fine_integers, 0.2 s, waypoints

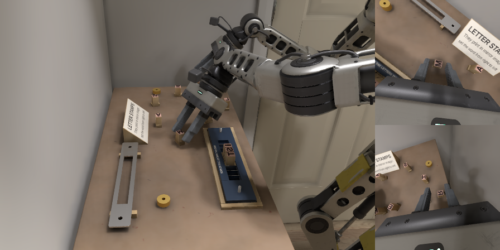R 552 -278 72, 72 11 -69, 16 -99 0, 34. L 563 35 29, 49 38 -79, 62 -78 0, 40. Base. Camera 473 725 468, 10 -85 -51, -99 -13 2
55247,-27774,7179,-28225,-2281,-12139,3428,56296,3473,2928,-26288,-9176,-9100,4020,0,0,0

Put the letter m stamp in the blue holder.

55163,-27764,7227,-28197,-2309,-12103,3428,56296,3473,3128,-26309,-9152,-9096,1420,-33,2,-5
